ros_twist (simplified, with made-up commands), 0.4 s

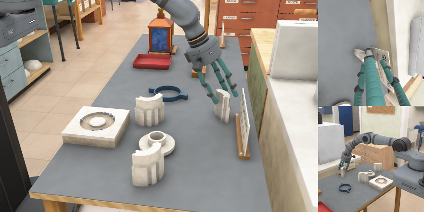R 852 41 92, 47 2 -88, 77 47 42, 65. Base. Camera 789 -908 571, -15 86 -49, 99 16 -1

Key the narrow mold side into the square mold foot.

twist: {linear: {x: 0.007, y: 0.001, z: -0.013}, angular: {x: 0.00, y: 0.00, z: 0.00}}
gripper: {position: 0.065}
cmd_vel: {linear: {x: 0.000, y: 0.000}, angular: {z: 0.000}}
